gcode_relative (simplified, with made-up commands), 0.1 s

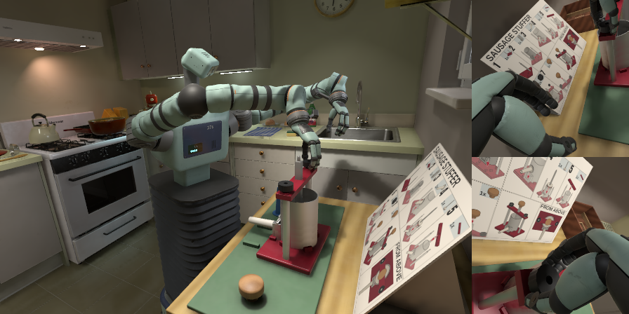R 585 43 220, 0 -1 -100, 87 -49 0, 33, tips 13 15 105, 17 60 105, 3 60 105. L 509 302 261, -15 -31 -94, -91 42 0, 39, tips 13 -13 104, 18 -65 106, 4 -65 105. Base. Camera 976 -551 448, -74 61 -28, 65 76 -6

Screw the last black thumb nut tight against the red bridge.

T1 G91 G1 X-0.7 Y-0.1 Z0.4 A0.1 B0.1 C11.0 S38.6
T2 G91 G1 X0.0 Y0.0 Z0.0 A0.0 B0.0 C0.0 S39.9
